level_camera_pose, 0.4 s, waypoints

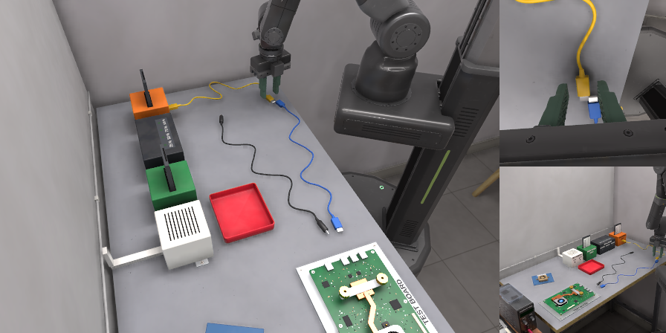R 56 654 952, 0 100 0, 85 0 52, 35. Base. Camera 684, 0 72 70, 100 1 0
R514663488500600500585500552035 B500500500

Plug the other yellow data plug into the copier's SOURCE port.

R514668488500600500585500552035
